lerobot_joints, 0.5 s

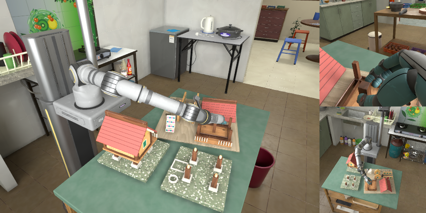R joints 19 80 55 58 3 29 -16, 646 236 91, -20 71 -67, 96 27 0, 20, tips 13 24 104, 17 55 104, 3 58 104. Torso joints 582. Base. Camera 839 -556 641, -46 72 -52, 84 54 -1
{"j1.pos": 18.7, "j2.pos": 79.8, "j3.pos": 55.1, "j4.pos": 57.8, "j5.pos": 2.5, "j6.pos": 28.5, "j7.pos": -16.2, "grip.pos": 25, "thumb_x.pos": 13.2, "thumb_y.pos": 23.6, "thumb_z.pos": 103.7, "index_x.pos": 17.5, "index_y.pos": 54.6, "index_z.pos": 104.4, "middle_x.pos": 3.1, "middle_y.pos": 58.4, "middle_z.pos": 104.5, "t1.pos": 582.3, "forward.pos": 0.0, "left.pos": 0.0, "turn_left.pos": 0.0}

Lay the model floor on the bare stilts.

{"j1.pos": 18.4, "j2.pos": 80.0, "j3.pos": 55.0, "j4.pos": 57.7, "j5.pos": 2.5, "j6.pos": 28.2, "j7.pos": -16.2, "grip.pos": 28, "thumb_x.pos": 12.3, "thumb_y.pos": 21.6, "thumb_z.pos": 104.7, "index_x.pos": 17.4, "index_y.pos": 57.0, "index_z.pos": 105.5, "middle_x.pos": 3.1, "middle_y.pos": 57.3, "middle_z.pos": 104.7, "t1.pos": 582.3, "forward.pos": 0.1, "left.pos": -0.1, "turn_left.pos": 0.0}
